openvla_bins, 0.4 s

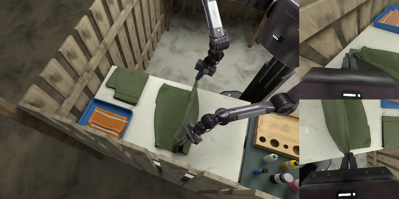R 300 -135 1136, -23 51 83, -91 -41 0, 4. L 177 252 1052, -66 65 37, -30 -69 66, 2. Base. Camera 1211, -9 -45 -89

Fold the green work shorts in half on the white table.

112 129 148 131 136 124 14 119 129 140 138 110 126 0 128 128 128
